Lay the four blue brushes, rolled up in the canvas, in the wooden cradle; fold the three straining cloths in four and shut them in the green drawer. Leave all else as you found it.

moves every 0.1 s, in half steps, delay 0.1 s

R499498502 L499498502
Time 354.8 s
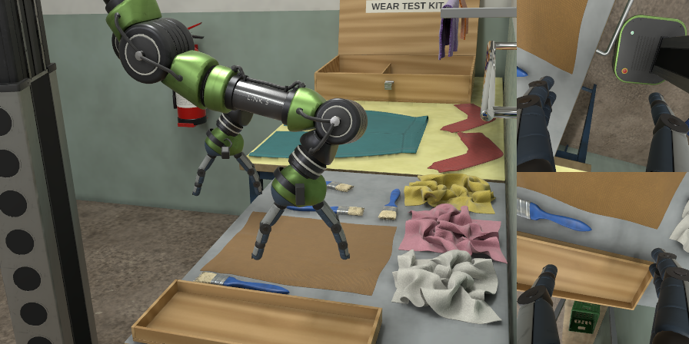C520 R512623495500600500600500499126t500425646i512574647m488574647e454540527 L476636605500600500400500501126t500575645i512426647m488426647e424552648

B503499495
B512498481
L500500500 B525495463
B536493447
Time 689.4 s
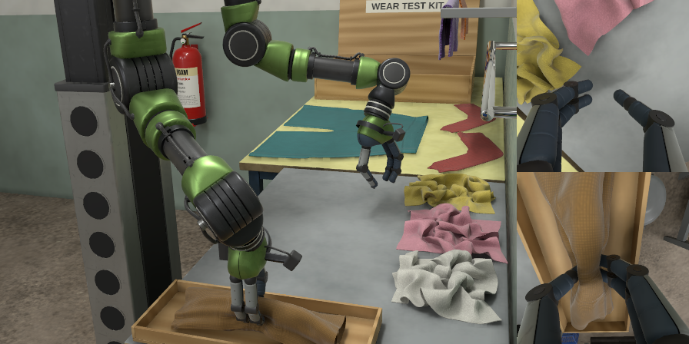C520 R491639469500600501471501404007t500471645i512496645m488495644e447553523 L566631598513599496414509449029t500524646i512478646m488478647e492553626

R497506492
R496504495
hold
R497504499
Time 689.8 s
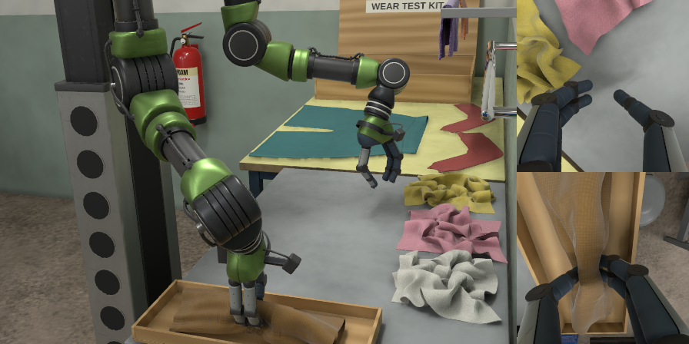C520 R491640468500600501471501404006t500473644i512496645m488495644e448553522 L566631598513599496414509449029t500524646i512478646m488478647e492553626

R498504501
Rt500500501i500501501m500503501
Rt500503500i500499499m500500499
Rt500507499i500496498m500497498
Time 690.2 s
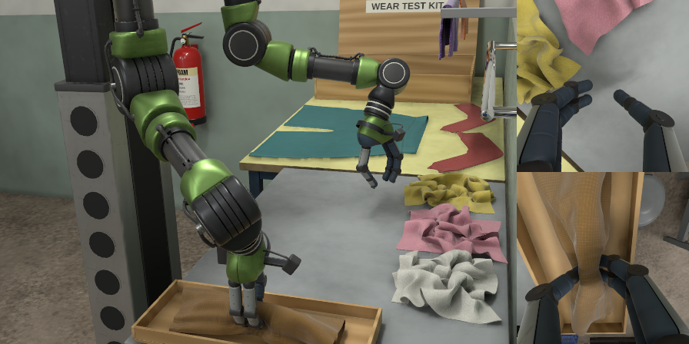C520 R491640468500600501471501404006t500473644i512497645m488496645e448553522 L566631598513599496414509449029t500524646i512478646m488478647e492553626

hold
Rt500507499
hold
hold
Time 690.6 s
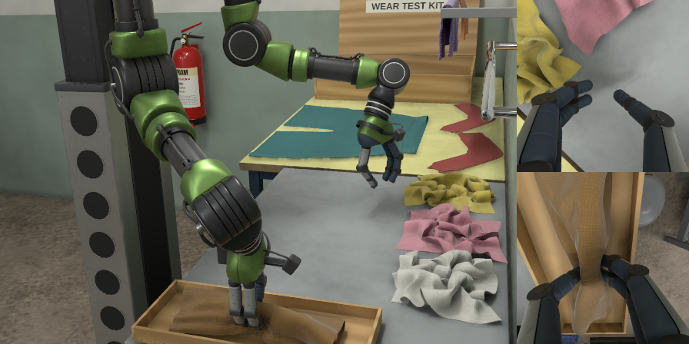C520 R491640468500600501471501404005t500475644i512498646m488496645e448553522 L566631598513599496414509449029t500524646i512478646m488478647e492553626

Rt500502500i500498499m500499500
hold
Rt500503500
Rt500504500i500496498m500498499
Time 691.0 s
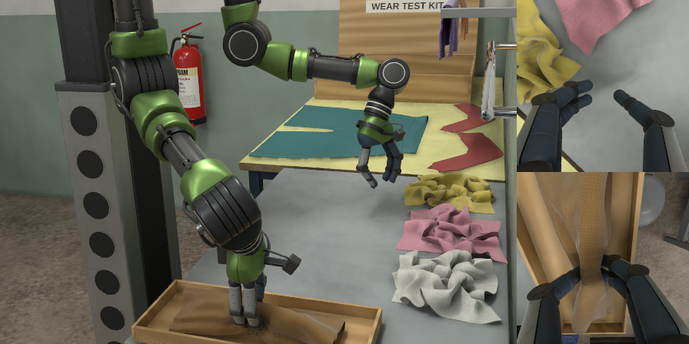C520 R491640468500600501471501404006t500475644i512498646m488497645e448553522 L566631598513599496414509449029t500524646i512478646m488478647e492553626

Rm500497499
Rt500506499i500495497m500496498
R498502501498500501500t500503500i500500499m500502500
R498500501t500491501i500521503m500520503
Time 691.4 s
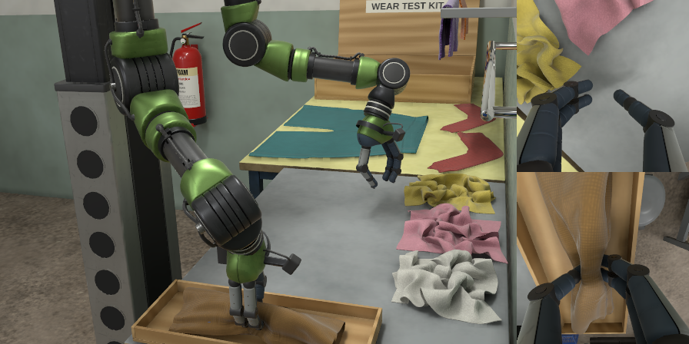C520 R491640468500600501471501404005t500475644i512498646m488496645e448553522 L566631598513599496414509449029t500524646i512478646m488478647e492553626

R496498501496502501500t500478502i500543503m500542504
R496496501t500474501i500546501m500543502
Rt500482500
R498494501i500518497m500520497
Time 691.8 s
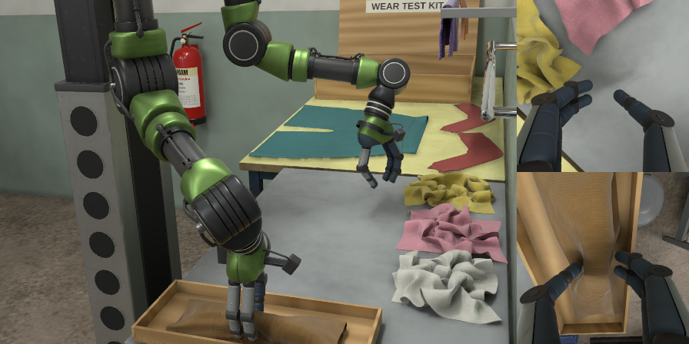C520 R490640468500600500470500405058t500457646i512533649m488530650e448553523 L566631598513599496414509449029t500524646i512478646m488478647e492553626

Ri500515498m500516498
R499496496i500513499m500516498
Ri500504500m500506499
Ri500499500m500501500
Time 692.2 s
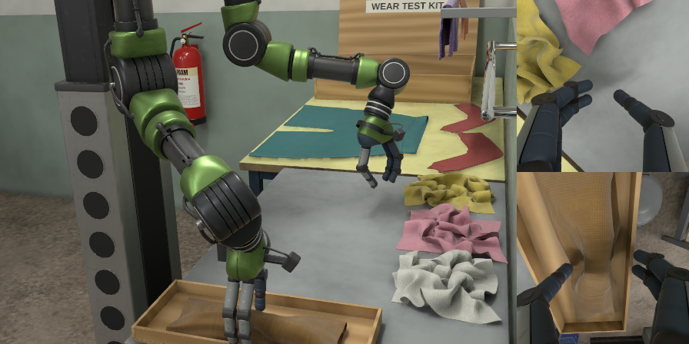C520 R490639468500600499470499405085t500449646i512551646m488551647e448553523 L566631598513599496414509449029t500524646i512478646m488478647e492553626

Rm500498500
R499498503
hold
hold
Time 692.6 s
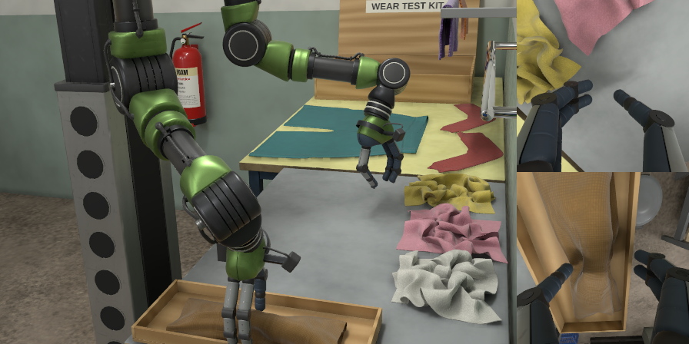C520 R490639468500600499470499405085t500449646i512551646m488551646e448553523 L566631598513599496414509449029t500524646i512478646m488478647e492553626

R498498501
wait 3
R499498503
hold
R498496501
hold
hold
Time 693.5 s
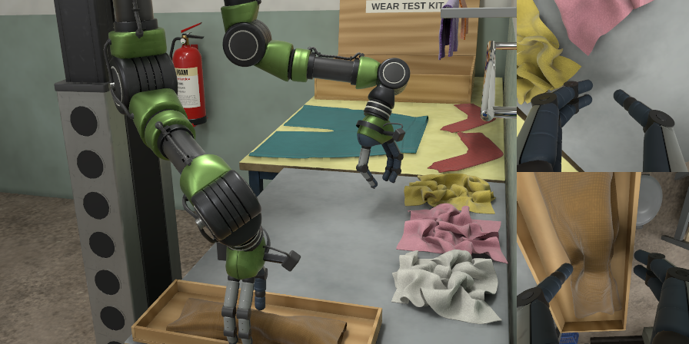C520 R490638468500600499470499405085t500449646i512551646m488551646e447553523 L566631598513599496414509449029t500524646i512478646m488478647e492553626

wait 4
R501498502
hold
hold
R498498501
hold
hold
R503484501t500508500i500491500m500491500 L499498490500496500500t500498500i500501500m500501500
R507466502500498500500t500512500i500488500m500487500 L499498479499492503500t500494498i500504499m500504499
